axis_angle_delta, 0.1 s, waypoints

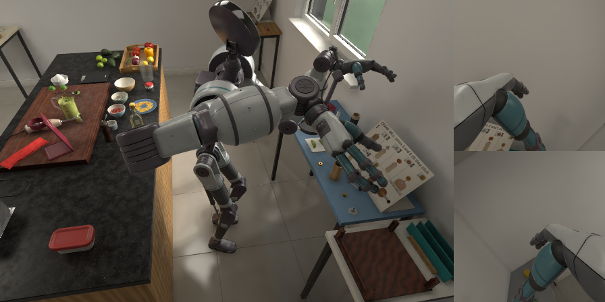R 477 -635 1573, 88 -25 -41, -23 -97 10, 119, tips 21 -14 152, 30 130 154, 6 130 155. L 666 2 1451, 47 -86 -22, -88 -44 -18, 119, tips 21 13 152, 30 -130 154, 6 -130 154. Base. Camera 200 -1131 2036, -11 72 -69, 99 16 0

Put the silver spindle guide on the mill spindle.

right position: 0.1 0.2 0.1; rotation: -0.51 0.34 -0.79 0.2; thumb: 0.0 0.0 0.0; index: 0.0 0.0 0.0; middle: 0.0 0.0 0.0
left position: 0.0 0.2 0.1; rotation: -0.77 -0.15 0.62 0.2
base: 0.0 -0.2 -0.9
